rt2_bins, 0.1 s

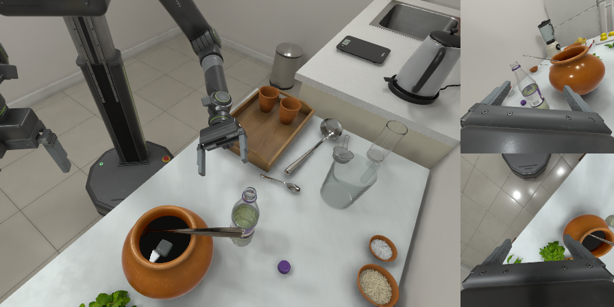R 607 59 298, 0 0 -100, 0 100 0, 110. L 547 426 181, 99 -9 -10, -13 -85 -51, 110. Camera 937 358 692, -63 14 -76, 15 99 6

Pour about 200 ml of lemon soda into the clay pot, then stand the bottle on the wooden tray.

0 128 128 128 128 128 128 0 132 129 122 110 130 146 0
